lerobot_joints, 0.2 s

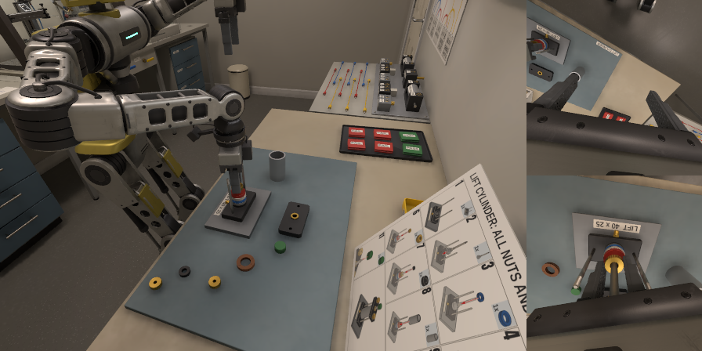R joints 80 64 -91 102 -97 81 -146, 432 -316 102, 0 0 -100, -8 100 0, 28. L joints 113 8 -84 82 -69 102 -102, 403 -26 359, 0 0 -100, 0 100 0, 110. Torso joints 432. Base. Camera 553 -843 526, -8 80 -60, 100 7 -5
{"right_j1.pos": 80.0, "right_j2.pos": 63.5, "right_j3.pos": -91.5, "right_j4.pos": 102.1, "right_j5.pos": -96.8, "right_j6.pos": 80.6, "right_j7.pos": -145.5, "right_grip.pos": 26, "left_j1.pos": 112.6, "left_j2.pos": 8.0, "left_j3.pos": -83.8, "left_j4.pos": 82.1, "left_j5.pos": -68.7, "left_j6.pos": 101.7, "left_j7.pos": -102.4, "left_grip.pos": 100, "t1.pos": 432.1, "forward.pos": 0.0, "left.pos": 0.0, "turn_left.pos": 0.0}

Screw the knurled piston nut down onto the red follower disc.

{"right_j1.pos": 79.8, "right_j2.pos": 63.4, "right_j3.pos": -91.3, "right_j4.pos": 101.7, "right_j5.pos": -96.5, "right_j6.pos": 80.7, "right_j7.pos": -120.4, "right_grip.pos": 0, "left_j1.pos": 112.6, "left_j2.pos": 7.9, "left_j3.pos": -83.8, "left_j4.pos": 82.0, "left_j5.pos": -68.7, "left_j6.pos": 101.7, "left_j7.pos": -102.5, "left_grip.pos": 100, "t1.pos": 431.8, "forward.pos": 0.0, "left.pos": 0.0, "turn_left.pos": 0.0}
